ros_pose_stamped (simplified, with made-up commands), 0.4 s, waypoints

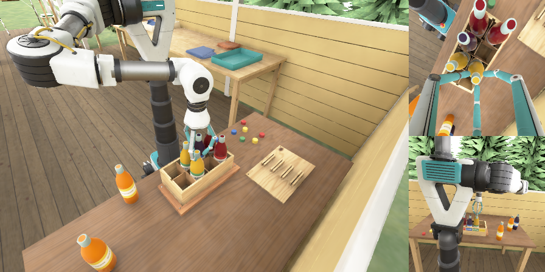R 520 -84 206, 0 0 -100, 99 13 0, 36, tips 0 -25 200, 21 12 200, -21 12 199. Base. Camera 937 -350 721, -62 44 -66, 57 82 2
pose: {position: {x: 0.5201, y: -0.0844, z: 0.2056}, orientation: {x: 0.659, y: 0.753, z: 0.001, w: 0.001}}
gripper: {position: 0.0364}
thumb: {thumb_x: 0.0000, thumb_y: -0.0251, thumb_z: 0.1996}
index: {index_x: 0.0210, index_y: 0.0119, index_z: 0.1996}
middle: {middle_x: -0.0211, middle_y: 0.0125, middle_z: 0.1993}
base: {forward: 0.0000, left: 0.0000, turn_left: 0.000}

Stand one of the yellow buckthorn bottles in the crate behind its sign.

pose: {position: {x: 0.5100, y: -0.1094, z: 0.2410}, orientation: {x: 0.657, y: 0.754, z: 0.000, w: 0.003}}
gripper: {position: 0.0366}
thumb: {thumb_x: 0.0000, thumb_y: -0.0250, thumb_z: 0.1997}
index: {index_x: 0.0213, index_y: 0.0120, index_z: 0.1997}
middle: {middle_x: -0.0211, middle_y: 0.0119, middle_z: 0.1994}
base: {forward: 0.0001, left: -0.0004, turn_left: 0.000}
